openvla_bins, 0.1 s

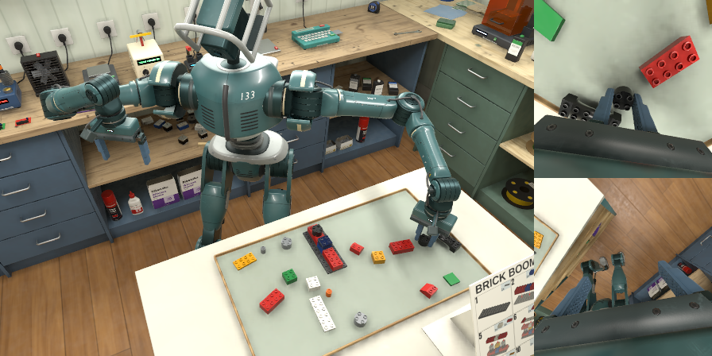R -385 -57 1054, 2 73 68, -98 -11 15, 110. L 475 184 1160, 2 73 68, -78 -41 47, 30. Base. Camera 958, -2 -73 -68

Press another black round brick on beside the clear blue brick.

128 128 128 128 128 128 255 128 125 125 128 128 128 50 128 128 128
